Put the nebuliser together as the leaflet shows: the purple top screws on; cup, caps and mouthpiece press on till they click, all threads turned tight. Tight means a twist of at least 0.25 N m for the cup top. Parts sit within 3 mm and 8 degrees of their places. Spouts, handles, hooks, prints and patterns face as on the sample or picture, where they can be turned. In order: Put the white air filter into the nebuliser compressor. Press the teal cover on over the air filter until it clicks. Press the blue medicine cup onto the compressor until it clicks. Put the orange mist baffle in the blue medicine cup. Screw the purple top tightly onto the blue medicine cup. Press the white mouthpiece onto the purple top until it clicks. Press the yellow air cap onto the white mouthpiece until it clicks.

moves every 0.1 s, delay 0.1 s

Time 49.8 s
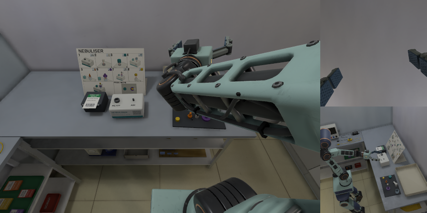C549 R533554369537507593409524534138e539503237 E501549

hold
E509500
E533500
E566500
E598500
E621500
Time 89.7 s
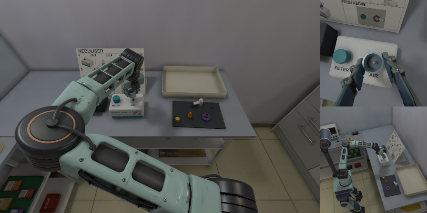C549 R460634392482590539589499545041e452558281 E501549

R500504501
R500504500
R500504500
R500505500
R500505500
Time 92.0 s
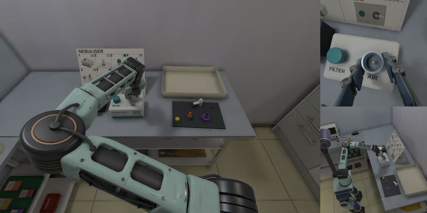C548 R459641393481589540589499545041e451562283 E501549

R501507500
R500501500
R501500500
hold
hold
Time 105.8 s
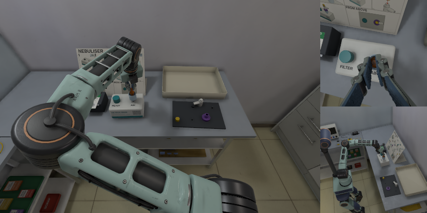C549 R460625393483591537589498545011e453556281 E501549

R500504500
R500504500500500499500
R500504500
R500505500
R500505500
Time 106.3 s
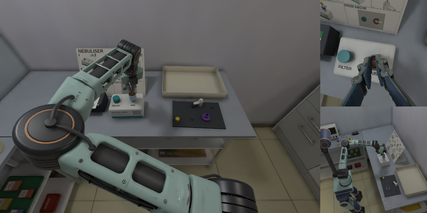C549 R460627393484591537589497545011e452557281 E501549

R500505500
R500505500
R500505500
R500505500
R500504500
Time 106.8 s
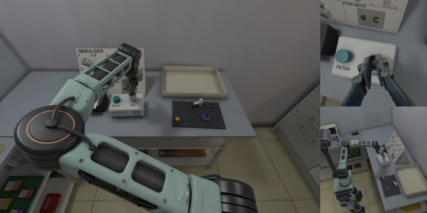C549 R460630393484591537589497545011e452558281 E501549

hold
hold
R500500500500500500517
hold
hold
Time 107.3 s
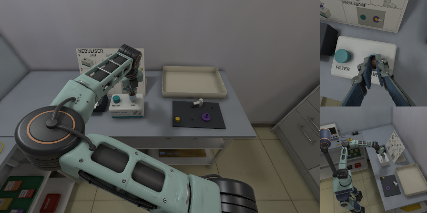C549 R460631393484591537589497545013e452558282 E501549

hold
hold
hold
R500495500
R502489499500499500500
R511484498500496498500
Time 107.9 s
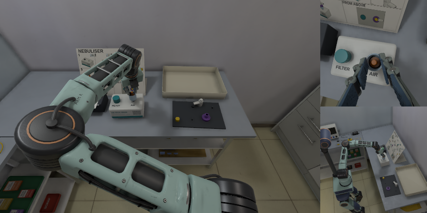C549 R460630393484591537589497545028e452558281 E501549

R523484496499492496540
R539490494499486494540e509488510
R552499493498481491539
R559506491498477489500
R561510491497474489500
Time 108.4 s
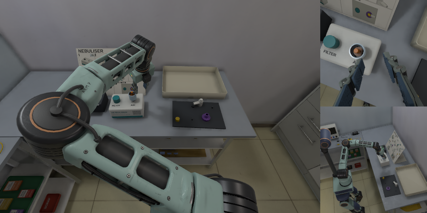C549 R473624390485593534580491559046e456552285 E501549

R560512490497471489500e517492527
R561514491497469488500e518496529
R560515491496468489500e520497531
R560516490495468489500
R560517490495468490500
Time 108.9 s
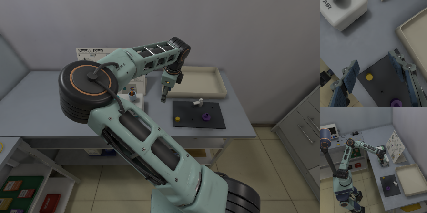C549 R509631385490597520530483594069e467547301 E501549

R559517490495467491500
R559518491495469493500e528503532
R558519491495471494500e529507532
R556520492496473495500e530508530
R553519492496476496500
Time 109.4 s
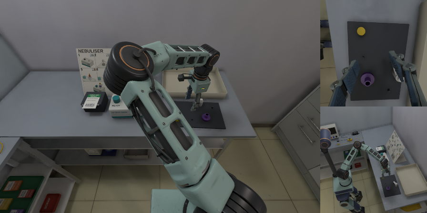C549 R542641380496600507470493595069e483547318 E501549

R544517493497482497500
R534515495498488498500
R522512496499493498500
R512508498499496499500
R505504499
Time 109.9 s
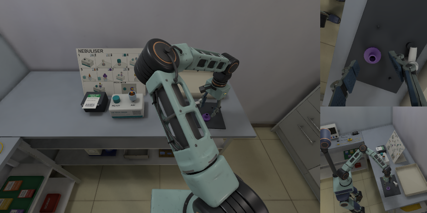C549 R564650377499600500442499581069e496551330 E501549

hold
hold
hold
R500503501
R500508501
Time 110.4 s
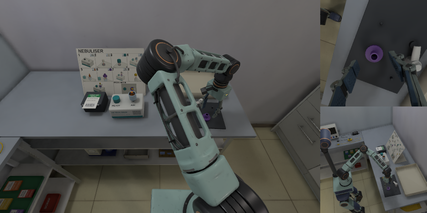C549 R566651376500600500441500580069e497552331 E501549

R500515501500500499500
R500521501
R500523500
R500522500e499512505
R500516500e498511504
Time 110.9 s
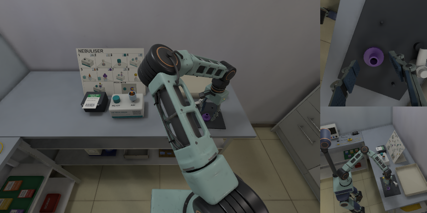C549 R566659377501600500441501581069e498556333 E501549

R500511500
R500505500
hold
hold
R500499500500499500460
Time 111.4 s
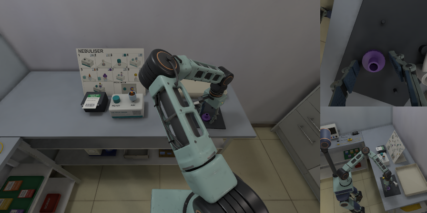C549 R565666377500600500441500581069e498560334 E501549

R500500500500499500460
R500500500500500500460
R500500500500500500460
R500500500500500499460
R500500500500500500490
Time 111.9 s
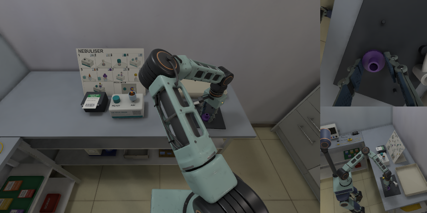C549 R565665377500600500440500580048e498560334 E501549

R500500500500500500490
R501500500500500500490
R500500500
hold
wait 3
R500494500
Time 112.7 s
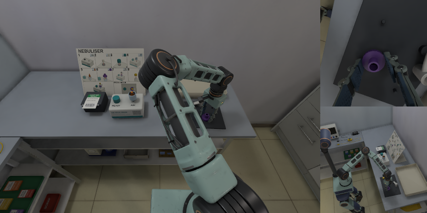C549 R565665377501600500440501580048e498560334 E501549

R499487500500499500500
R496476500500491500500
R491466501500481500500
R479462503500471499500
R468465505499464499500e484476477
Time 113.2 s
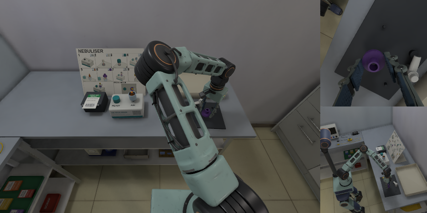C549 R563653377501600500425501566048e496553330 E501549

R462470506499460499500e483479476
R461476506499459500500
R462480506499460500500
R462483506498459500500
R463485506498459500500
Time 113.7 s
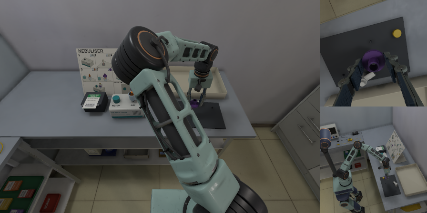C549 R542638380503600500400503495048e488540317 E501549

R464487506499459500500
R464488506499459500500e496489485
R465489505499460500500e496492488
R465490505498460500500
R465490506498459500500
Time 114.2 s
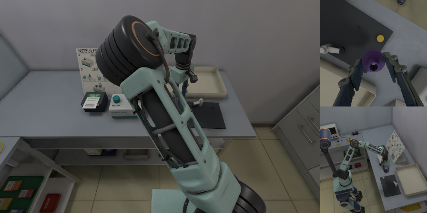C549 R522631383504600500433502426048e486533308 E501549

R465491506498459500500
R465491506498459500500
R464492506499459500500
R463492506498459501500
R462493506498459500500
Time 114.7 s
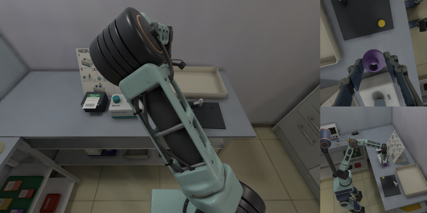C549 R502626387505600500506499400048e486529305 E501549

R461493506498459500500e495504500
R459493506498459500500e488511501
R456495507498459500500e489512504
R454497508498460500500e493511507
R453498508497461501500e494514510
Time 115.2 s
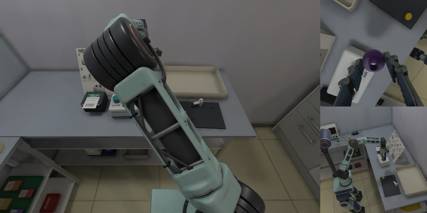C549 R478623390507600499575495434048e483533305 E501549

R457500507498467501500e494515511
R463503506499474501500
R475506503499483501500
R487508502499491501500
R495505501500496500500
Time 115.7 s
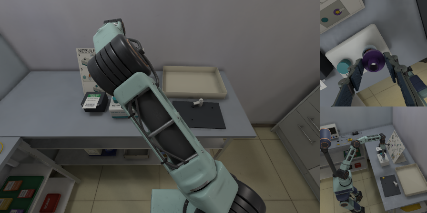C549 R459624393507600499598493479048e480541310 E501549

hold
hold
hold
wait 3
R500501501500498500500
R499503501500493500500
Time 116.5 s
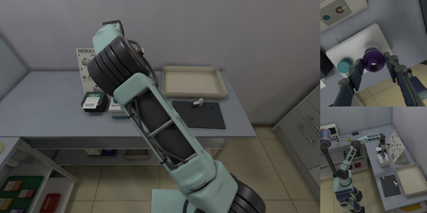C549 R459625393507600499598493481048e479541311 E501549

R499505501500491500500
R500505501500491500500
R500505501499492500500
R500505501499493500500
R500505501500494500500
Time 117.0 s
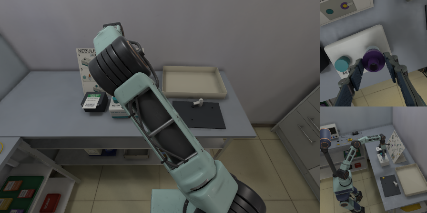C549 R458627394507600500600493495048e479542312 E501549

R500504501500496500500
R499504500500497500500
R500505500
R500504500
R500504500
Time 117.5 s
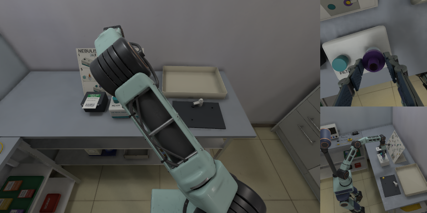C549 R458630394507600500600493503048e479543312 E501549

R501503500
R502503500
R502502500500500501500
R502499500500500502500
R503499500500500503500
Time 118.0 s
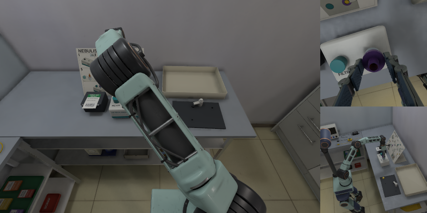C549 R459632394507600500600493503048e479543312 E501549

R503501501500500503500
R502502501500500503500
R501503500
R500503500500500501500
R500503500
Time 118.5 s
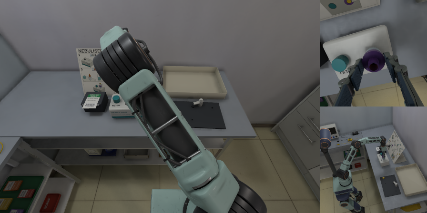C549 R459632394501600500600499503048e482541312 E501549

R500502501
R500501501
hold
hold
R500502501501506500500
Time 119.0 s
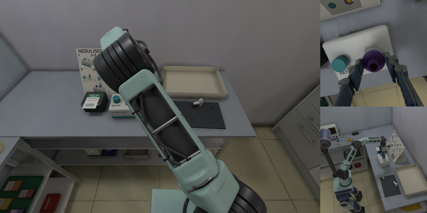C549 R459633394500600500600500503048e482541313 E501549

R500504501501517500500
R500505501500529500500
R500506501500539500500
R500506501500545499500
R500506501500546499500
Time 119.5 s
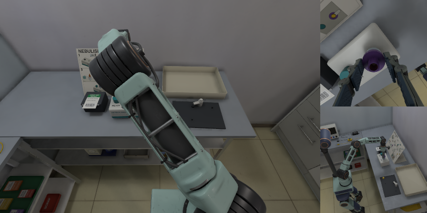C549 R459633394500600500590500456048e479542312 E501549

R500507501500547500500
R500507501500547500500
R500507501500546499500
R500507501500547499500
R500507501500547499500
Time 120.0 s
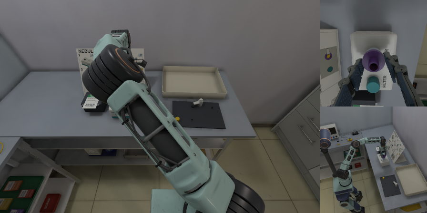C549 R459633394500600500532500405048e475545310 E501549

R500507501500547499500
R500507501500547500500
R500507501500547500500
R500507501500547499500
R500507501500547499500
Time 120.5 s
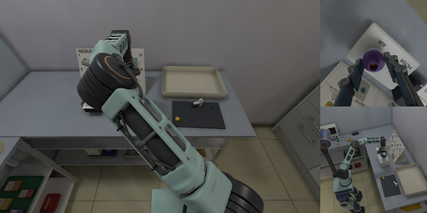C549 R459633394500600500447500415048e471549309 E501549

R500508501500547500500
R500507501500547500500
R500507501499547499500
R500508501499547500500
R500508501500547500500
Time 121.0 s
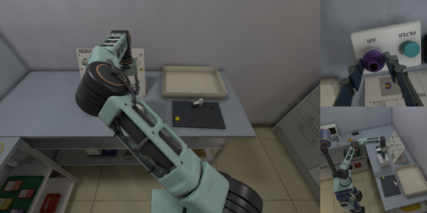C549 R459633394500600500400500496048e468553308 E501549

R500507501500547499500
R500507501500547500500
R500508501500547500500
R500507502500547499500
R500507502500547500500
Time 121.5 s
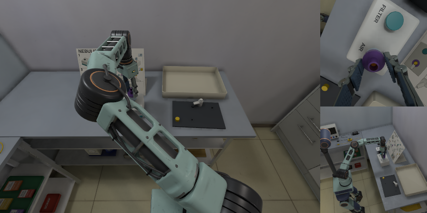C549 R459633394500600500433500574048e465556307 E501549

R500507501500546500500
R500507501500546500500
R500507501500547500500
R500507502500547500500
R500507502499547500500
